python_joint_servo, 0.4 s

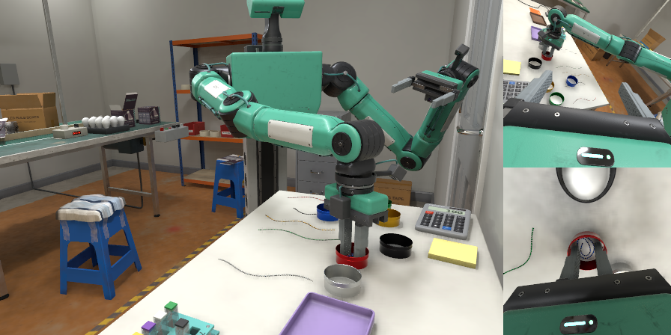R joints 78 -9 -62 21 -123 87 -83, 801 -15 21, 2 0 -100, 94 34 2, 24. L joints 20 39 16 120 -74 82 -12, 503 286 283, 36 -90 -23, -86 -42 30, 110. Torso joints 615. Camera 1343 -284 338, -96 15 -25, 16 99 -3
right.servo_j([1.356, -0.155, -1.081, 0.364, -2.141, 1.524, -1.450])
right.gripper.move(0.024)
left.servo_j([0.357, 0.687, 0.286, 2.102, -1.292, 1.426, -0.214])
left.gripper.move(0.110)
torso.move(0.615)

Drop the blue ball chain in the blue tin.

right.servo_j([1.347, -0.138, -1.082, 0.405, -2.142, 1.535, -1.431])
